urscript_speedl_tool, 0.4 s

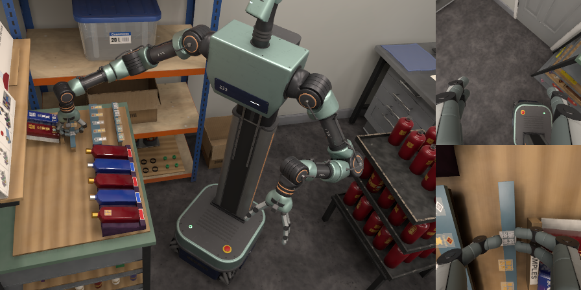R -487 1286 1260, 1 100 1, -96 1 -29, 18, tips 0 -18 129, 12 17 131, -12 17 131. L 313 1119 731, -22 90 -37, -86 0 52, 126, tips 0 75 145, 12 -74 147, -12 -74 147. Base. Camera 1331, 9 71 70, 99 -13 0

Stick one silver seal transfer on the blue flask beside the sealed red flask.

speedl(in_tool([0.000, -0.001, -0.028, 0.02, 0.00, 0.00]), a=5) # right
rq_move(224) # right
set_thumb([0.000, 0.000, 0.000]) # right
set_index([0.000, 0.000, 0.000]) # right
set_middle([0.000, 0.000, 0.000]) # right
speedl(in_tool([0.000, 0.000, 0.000, 0.00, 0.00, 0.00]), a=5) # left
rq_move(0) # left
set_thumb([0.000, 0.000, 0.000]) # left
set_index([0.000, 0.000, 0.000]) # left
set_middle([0.000, 0.000, 0.000]) # left
set_base([0.000, 0.000, 0.000])
